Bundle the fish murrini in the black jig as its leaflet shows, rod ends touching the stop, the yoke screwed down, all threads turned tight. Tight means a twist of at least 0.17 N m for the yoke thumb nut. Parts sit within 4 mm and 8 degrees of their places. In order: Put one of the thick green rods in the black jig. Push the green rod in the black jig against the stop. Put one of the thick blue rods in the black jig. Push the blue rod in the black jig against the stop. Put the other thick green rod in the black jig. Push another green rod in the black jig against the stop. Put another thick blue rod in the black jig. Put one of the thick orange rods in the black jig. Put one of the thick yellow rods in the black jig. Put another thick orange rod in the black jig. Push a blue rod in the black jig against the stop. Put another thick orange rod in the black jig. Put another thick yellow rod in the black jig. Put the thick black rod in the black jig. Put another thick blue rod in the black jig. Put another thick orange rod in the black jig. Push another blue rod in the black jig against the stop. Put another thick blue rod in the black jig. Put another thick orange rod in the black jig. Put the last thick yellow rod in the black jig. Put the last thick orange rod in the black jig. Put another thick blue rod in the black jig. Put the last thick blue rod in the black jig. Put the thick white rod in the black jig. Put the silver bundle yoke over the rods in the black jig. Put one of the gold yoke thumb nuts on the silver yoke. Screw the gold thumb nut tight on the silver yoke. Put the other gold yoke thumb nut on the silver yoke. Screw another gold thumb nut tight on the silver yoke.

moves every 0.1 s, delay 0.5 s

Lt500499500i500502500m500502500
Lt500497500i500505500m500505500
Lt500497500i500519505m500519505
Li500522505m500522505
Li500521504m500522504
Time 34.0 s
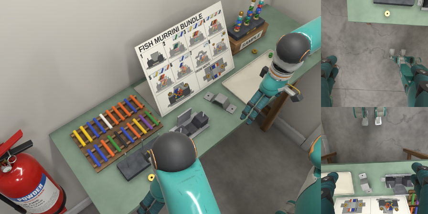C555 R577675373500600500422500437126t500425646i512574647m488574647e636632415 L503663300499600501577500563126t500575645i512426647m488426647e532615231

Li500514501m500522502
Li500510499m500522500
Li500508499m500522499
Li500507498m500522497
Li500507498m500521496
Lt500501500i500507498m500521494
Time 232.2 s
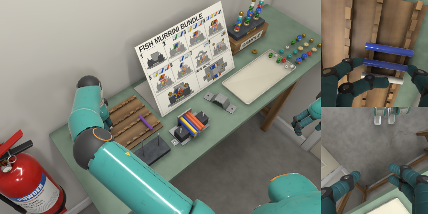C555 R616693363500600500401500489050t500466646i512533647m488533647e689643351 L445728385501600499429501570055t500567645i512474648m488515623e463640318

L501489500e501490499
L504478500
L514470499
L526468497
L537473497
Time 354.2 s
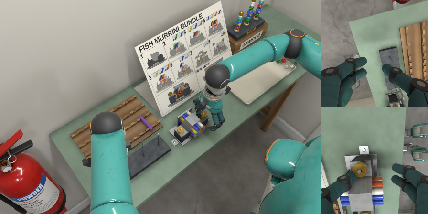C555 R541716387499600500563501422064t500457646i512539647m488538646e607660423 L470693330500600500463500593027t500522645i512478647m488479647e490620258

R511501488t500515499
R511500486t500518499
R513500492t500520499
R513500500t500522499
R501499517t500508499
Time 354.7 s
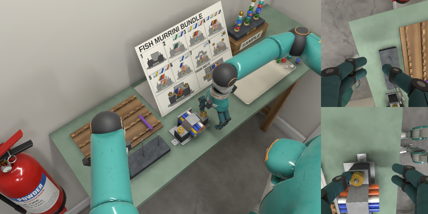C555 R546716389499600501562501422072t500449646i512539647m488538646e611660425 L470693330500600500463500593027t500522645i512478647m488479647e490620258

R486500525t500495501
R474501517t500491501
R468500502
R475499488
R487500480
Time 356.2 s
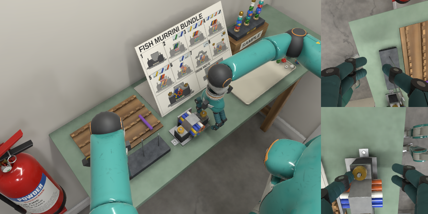C555 R543716389499600500563501422068t500454646i512539647m488538646e608659424 L470693330500600500463500593027t500522645i512478647m488479647e490620258

R516501493t500523499
R519500499t500528499
R511499501t500521498
Rt500499500
Rt500491501
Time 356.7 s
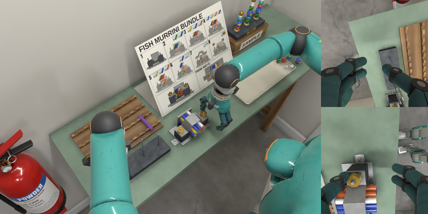C555 R547716387499600501562502422077t500444645i512539647m488538646e611659426 L469693330500600500463500593027t500522645i512478647m488479647e490620258

Rt500489501
hold
R499499504t500505500i500495500m500495500
R492500517t500505500
R482500525i500495500m500495500
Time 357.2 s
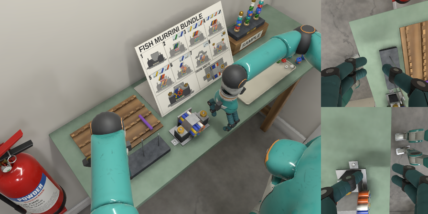C555 R552716387500600500563500422055t500466645i512539647m488538646e615659427 L470693330500600500463500593027t500522645i512478647m488479647e490620258

R470500517t500504500i500495500m500495500
R465500505t500504500i500495500m500495500
R475500498t500504500i500495500m500495500
R488500497501498500500t500504500i500495500m500495500
R496499499501491500500t500504500i500495500m500495500
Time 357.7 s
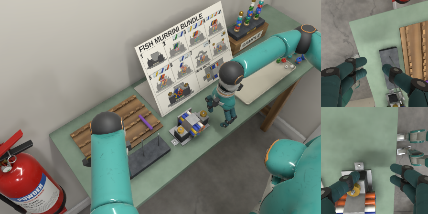C555 R549716394500600500563500422052t500466645i512535647m488534646e615659427 L470693330500600500463500593027t500522645i512478647m488479647e490620258

R499499500500485500500t500504500i500495500m500495500
R500500500500482500500t500504500i500495500m500495500
R500501500500482500500t500504500i500495500m500495500
R500500500500482500500t500504500i500495500m500495500
R500500500500482500500t500504500i500495500m500495500
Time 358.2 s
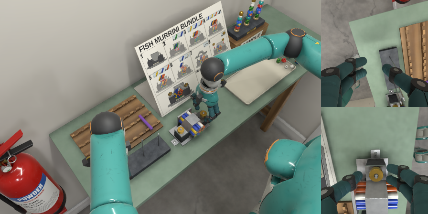C555 R537716394500600500567500426039t500471645i512528647m488527646e606659423 L470693330500600500463500593027t500522645i512478647m488479647e490620258

R500500500500482500500t500504500i500495500m500495500
R500500500500484500500t500504500i500494500m500501500
R500500500500491500500t500504501i500494500m500501500
Rt500504501i500500499
Rt500504500i500501499
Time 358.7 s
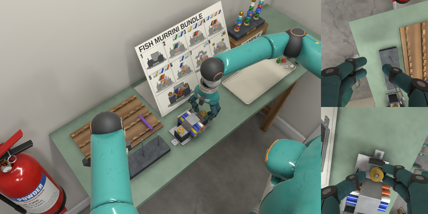C555 R537716394500600500589500453026t500477645i512521647m488520646e606659423 L470693330500600500463500593027t500522645i512478647m488479647e490620258

Rt500506500
Rt500506498i500493499m500495499
Rt500512495i500487496m500490497
Rt500517491i500483494m500485495
Rt500520490i500482493m500484494
Rt500520490m500484494
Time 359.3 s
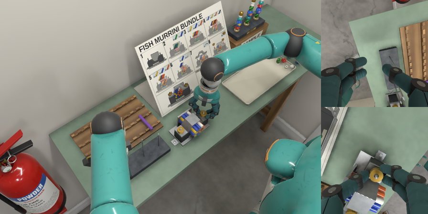C555 R537716394500600500595500467018t500484646i512519647m488521647e606658423 L470693330500600500463500593027t500522645i512478647m488479647e490620258

Rt500521489i500482493m500482493
Rt500522489
Rt500525487i500480492m500480492
Rt500527484i500478490m500478490
hold
Rt500527485
R500499499500502500500
R500499499500507500500
R500499498500512501500
R500499498500514501500
R499499498499514500500i500481491m500477490
R499499498499513500500e499497500
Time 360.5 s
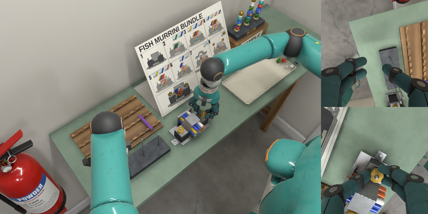C555 R537716395500600500594500467013t500486645i512514646m488518646e606658423 L470693330500600500463500593027t500522645i512478647m488479647e490620258

R499499498500514501500
R499499498500514501500
R498499497500513500500i500483492m500476490
R498499497500510500500
R498499497500507501500
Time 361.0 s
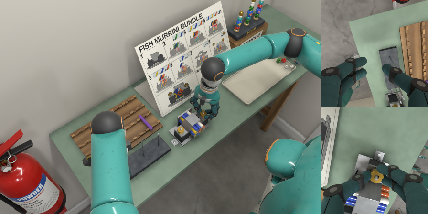C555 R538716395501600500585499447012t500486645i512512646m488519646e606659423 L470693330500600500463500593027t500522645i512478647m488479647e490620258

R498499497500505501500
R498499497500505500500
R497499497499505500500i500485493
R497499497499505501500
R498499497500506501500
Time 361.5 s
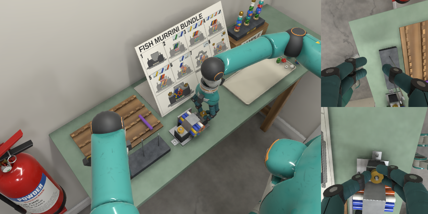C555 R538716395501600500571500430011t500486645i512511645m488519646e606659423 L470693330500600500463500593027t500522645i512478647m488479647e490620258

R497499497500506501500
R497499497500505500500
R497499497500505500500
R497499497500505501500
R497499497500506501500
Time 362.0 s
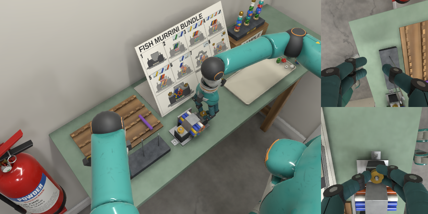C555 R538716395500600500565500424011t500486645i512511645m488519646e606659423 L470693330500600500463500593027t500522645i512478647m488479647e490620258

R499500499500499500500
hold
hold
hold
R499500499m500475489
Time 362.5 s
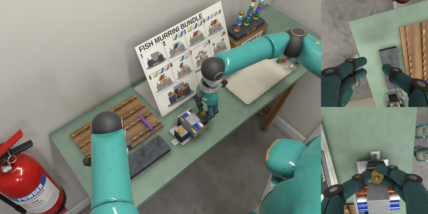C555 R538716395500600500559500419011t500486645i512511645m488519646e606659423 L470693330500600500463500593027t500522645i512478647m488479647e490620258

R500500500500500500500
hold
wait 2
Rt500522489i500488495m500479492
Rt500509497i500496499m500492498
Rt500499500i500501500m500501500
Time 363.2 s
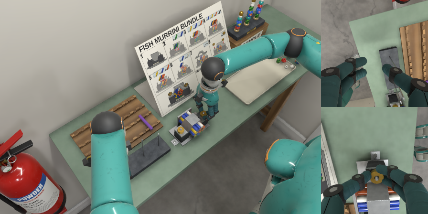C555 R538716395501600500561500421011t500486644i512511645m488519646e607659423 L470693330500600500463500593027t500522645i512478647m488479647e490620258

Rt500498500i500502500m500502500
Rt500497500i500503500m500502500
Rt500497500i500504500m500503500
Rt500497500i500504500
Ri500504500m500503500
hold
Rm500501500
Rm500498500
Ri500499500m500496500
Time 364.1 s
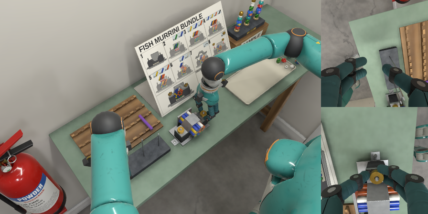C555 R538716395501600500561500421019t500482645i512514645m488523647e607659423 L470693330500600500463500593027t500522645i512478647m488479647e490620258

Rm500496500
Rm500496500
Rm500496499
R499500500500499500500m500495499
R499500500500490500500
R498500499500478500500
R498499498500472500500
R498499498500472500500m500499499
R498500499500482501500
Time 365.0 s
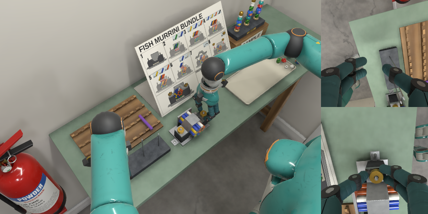C555 R538716395501600500561500421021t500481645i512516646m488522647e606659423 L470693330500600500463500593027t500522645i512478647m488479647e490620258

Ri500498499
Rm500501501
Ri500497499
Rt500502501i500501501m500499501
Rt500504500m500495500
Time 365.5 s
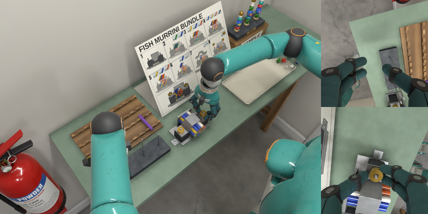C555 R537716394500600500588500452021t500481645i512518646m488519646e606659423 L470693330500600500463500593027t500522645i512478647m488479647e490620258

Rt500504500
Rt500505500m500499500
Rt500501500i500499500m500498500
R500500500t500510496i500491497m500491497
Rt500520490i500483494m500482493
Rt500527484i500477490m500475489
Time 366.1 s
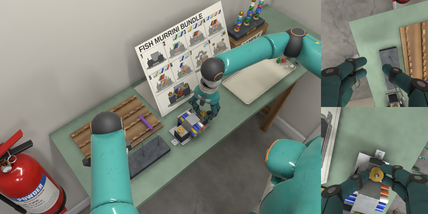C555 R537716394500600500589500454018t500484645i512519647m488519647e606659423 L470693330500600500463500593027t500522645i512478647m488479647e490620258

Rt500524487i500481492m500479491
Rt500526485i500479491m500477490
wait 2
R500499500500504500500t500525486
R501499500500509500500
R501499500500511500500
R501499500500510500500
R500499500500510500500
R500499500500511500500
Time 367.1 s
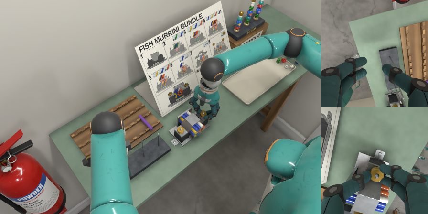C555 R537716394500600500588500452013t500486644i512517646m488517646e606659423 L470693330500600500463500593027t500522645i512478647m488479647e490620258

R500499500500508500500
R500499499500505500500i500482492
R499499499500504500500
R499499499500504500500
R499499499500504501500
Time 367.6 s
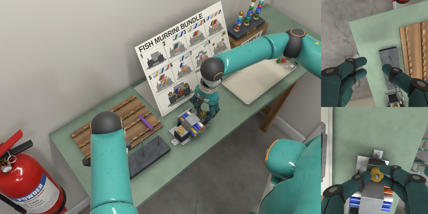C555 R538716395500600500577500436013t500486644i512515646m488518647e606659423 L470693330500600500463500593027t500522645i512478647m488479647e490620258

R499499499500504501500
R499499499500506500500
R499499499500509500500
R499499498500511500500i500484493m500475489
R498499498500511501500
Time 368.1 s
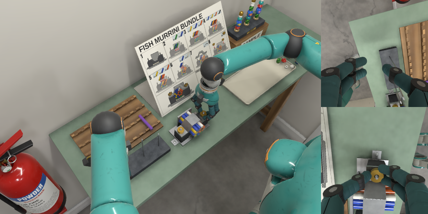C555 R538716395500600500571500430013t500486644i512514646m488518647e606659423 L470693330500600500463500593027t500522645i512478647m488479647e490620258

R498499498500511501500
R498499498500510500500
R498499498500506500500
R499500500500500500500i500487494m500474488
hold
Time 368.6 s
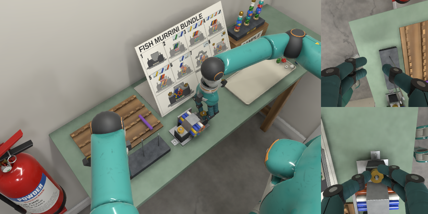C555 R538716395501600500559500419012t500486644i512513645m488518647e606660423 L470693330500600500463500593027t500522645i512478647m488479647e490620258

hold
hold
hold
Rt500524487m500475489
Rt500512495i500494498m500487496
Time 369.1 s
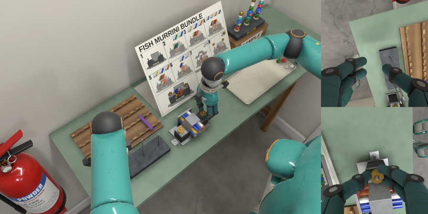C555 R538716395501600500553500415012t500486644i512513645m488519647e606660423 L470693330500600500463500593027t500522645i512478647m488479647e490620258

Rt500499500i500501500m500500501
Rt500498500i500502500m500501500
Rt500497500i500502500m500502500
Rt500497500i500503500m500503500
Rm500503500
hold
Ri500501499m500502499
Ri500500499
hold
Rm500498500
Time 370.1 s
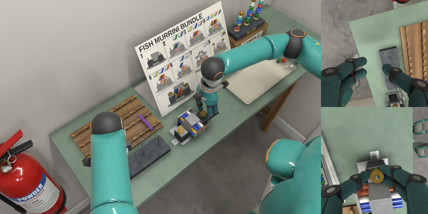C555 R538716395501600500553500415021t500482645i512518646m488523647e606660423 L470693330500600500463500593027t500522645i512478647m488479647e490620258

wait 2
R502493499i500499500
R504481499
R512472498t500498500i500501500
R525468496t500497500i500503501
R536469494
R542472493t500498501
R544475493
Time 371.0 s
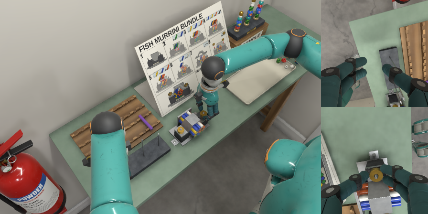C555 R539712395501600500553500415021t500482645i512518645m488522646e607658423 L470693330500600500463500593027t500522645i512478647m488479647e490620258

R544475493
R538479493t500499500
R530484495499500499500
R519490497
hold
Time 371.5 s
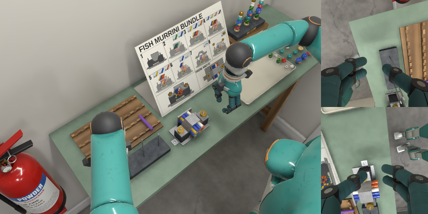C555 R558696391500600501553501415026t500478645i512520646m488522646e620650430 L470693330500600500463500593027t500522645i512478647m488479647e490620258

hold
hold
hold
hold
hold
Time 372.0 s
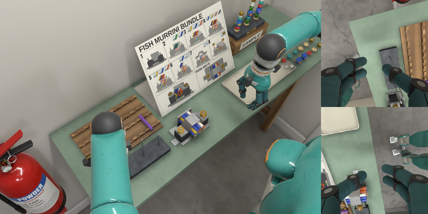C555 R572689389501600501553500415027t500477645i512521646m488522646e630646432 L470693330500600500463500593027t500522645i512478647m488479647e490620258

hold
hold
hold
hold
hold
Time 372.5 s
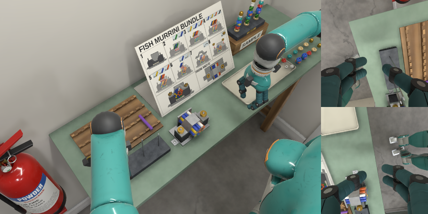C555 R572689389501600500553500415027t500477645i512521646m488522646e629646432 L470693330500600500463500593027t500522645i512478647m488479647e490620258

hold
hold
hold
hold
hold
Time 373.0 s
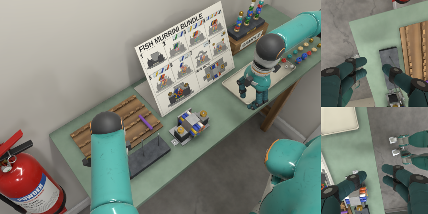C555 R572689389501600500553500415027t500477645i512521646m488522646e629646432 L470693330500600500463500593027t500522645i512478647m488479647e490620258

done
